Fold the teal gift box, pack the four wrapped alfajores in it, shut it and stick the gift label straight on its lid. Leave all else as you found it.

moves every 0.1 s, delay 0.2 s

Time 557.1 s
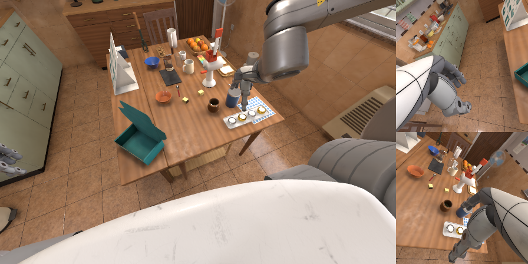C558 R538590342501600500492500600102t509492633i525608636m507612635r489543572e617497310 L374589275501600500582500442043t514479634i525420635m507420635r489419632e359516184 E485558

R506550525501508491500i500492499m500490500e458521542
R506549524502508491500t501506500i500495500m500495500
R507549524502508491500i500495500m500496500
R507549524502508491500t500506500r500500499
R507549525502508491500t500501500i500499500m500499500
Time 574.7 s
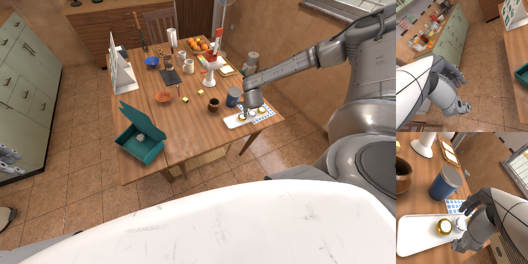C558 R572654382515599503528493596066t512510634i526592635m506592636r489544572e606536334 L374589275501600500582500442043t514479634i525420635m507420635r489419632e359516183 E485558

R509538512e488529507
R507533509
R505527506
R504523503
R503519502
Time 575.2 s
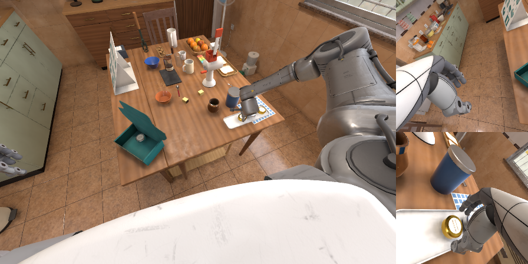C558 R576674387515599502528493596072t511507634i526594635m507595635r489544572e600550337 L374589275501600500582500442043t514479634i525420635m507420635r489419632e359516183 E485558

R501511501
hold
hold
Rt501503500i500498500m500498500
Rt501507500i500494500m500495500
Rt502510500i500491500m500492500
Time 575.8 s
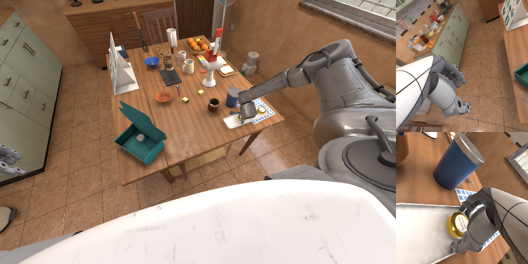C558 R577681389515599503528493596072t511507634i526594635m507595635r489544572e598557338 L374589275501600500582500442043t514479634i525420635m507420635r489419632e359516183 E485558

Rt502512501i500490500m500490500
Rt502511501i500490500m500489500
Rt500498500i500501500m500495500
Rt500502500i500499500m500499500
Rt500509499i499496500m500498499r500500498
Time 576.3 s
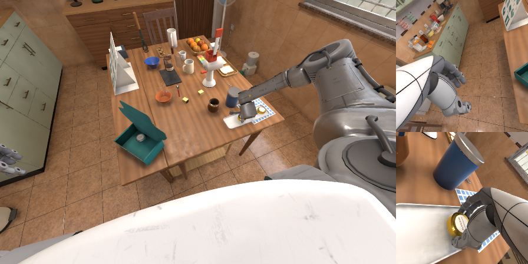C558 R577681389515599503528493596053t513515634i526584635m506584636r489544572e598557338 L374589275501600500582500442043t514479634i525420635m507420635r489419632e359516183 E485558

Rt501516498i499493499m500495498r500500497
Rt501517498i499493499m500493498r500500497
Rt501517497i499491499m500492498r500500497
Rt501517497m500492498r500500497
Rt501517498i499491499r500500497
Rt501516498r500500497
Rt501516498r500501497
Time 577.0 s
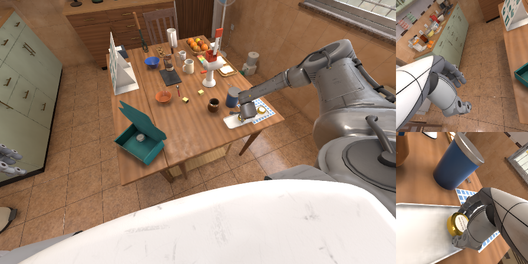C558 R577681389515599503528493596050t513517634i526583635m507582635r489544566e598557338 L374589275501600500582500442043t514479634i525420635m507420635r489419632e359516183 E485558

Rt501516498r500501497
Rt501516498r500501497
Rt501516498r500501498
Rt501516498
Rt501516498r500502499
